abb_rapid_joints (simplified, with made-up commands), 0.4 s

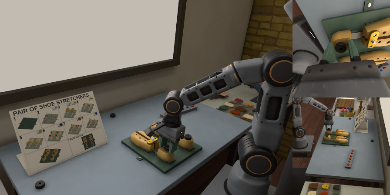R joints -24 -5 131 -1 53 -60, 343 125 77, 3 0 -100, 100 -9 3, 38. Torso joints 327. Base. Camera -50 773 600, 57 -72 -40, -77 -64 5
MoveAbsJ [-24.3,-5.2,130.6,-0.7,52.8,-60.3], v10, fine, tool0;
g_MoveTo 37.8;
Set_torso [327.5];
Set_base [0.0,0.0,0.0];

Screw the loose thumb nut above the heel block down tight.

MoveAbsJ [-24.3,-5.2,130.6,-0.8,52.8,-114.4], v10, fine, tool0;
